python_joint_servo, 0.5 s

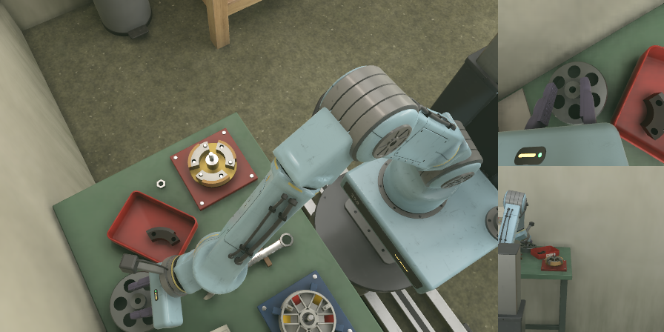R joints 13 34 14 105 -131 29 -56, 708 -77 882, 77 -28 -57, -35 -94 -1, 38. Torso joints 380. Camera 590 115 1692, -20 -34 -92, -86 51 1
arm.servo_j([0.220, 0.597, 0.244, 1.834, -2.292, 0.499, -0.973])
arm.gripper.move(0.038)
torso.move(0.380)

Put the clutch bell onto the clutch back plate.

arm.servo_j([0.227, 0.632, 0.263, 1.842, -2.364, 0.543, -0.927])
